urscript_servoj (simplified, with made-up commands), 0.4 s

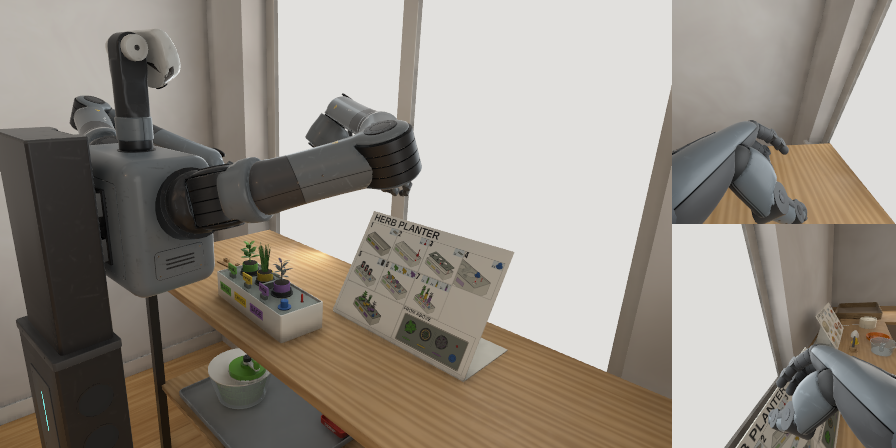R joints 91 81 -68 119 -125 100 -31, 572 -233 372, 70 10 -71, 14 -99 0, 30, tips 17 24 124, 26 70 125, 6 70 125, -13 40 67. L joints 99 100 -109 134 -141 82 -10, 499 365 210, 71 0 -71, 0 -100 0, 45, tips 17 -4 124, 27 -88 125, 6 -44 75, -13 -41 66. Torso joints 658. Camera -349 -885 616, 71 65 -29, 68 -73 3
right: servoj([1.5918, 1.4178, -1.1870, 2.0830, -2.1732, 1.7390, -0.5384])
right: rq_move(176)
right: set_thumb([0.017, 0.024, 0.124])
right: set_index([0.026, 0.070, 0.125])
right: set_middle([0.006, 0.070, 0.125])
right: set_ring([-0.013, 0.040, 0.067])
left: servoj([1.7205, 1.7483, -1.9078, 2.3358, -2.4677, 1.4252, -0.1807])
left: rq_move(136)
left: set_thumb([0.017, -0.004, 0.124])
left: set_index([0.027, -0.088, 0.125])
left: set_middle([0.006, -0.044, 0.075])
left: set_ring([-0.013, -0.041, 0.066])
set_torso([0.658])

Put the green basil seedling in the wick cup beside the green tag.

halt
